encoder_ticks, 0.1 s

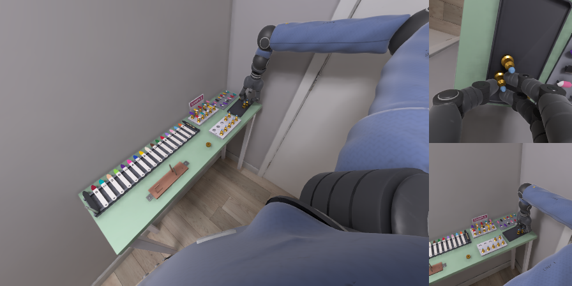R joints 118 66 -124 102 -71 0 84, 760 -567 39, 20 -5 -98, 75 65 12, 4, tips 0 -14 176, 15 14 179, -15 9 177. Torso joints 600. Base. Camera 125 -40 571, 58 -27 -77, -42 -91 0
3387,2795,634,3208,1236,2043,3007,4,0,-14,176,15,14,179,-15,9,177,600,0,0,2048

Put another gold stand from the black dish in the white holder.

3397,2796,641,3209,1222,2049,3007,0,0,-11,175,15,10,177,-15,10,177,600,0,0,2048
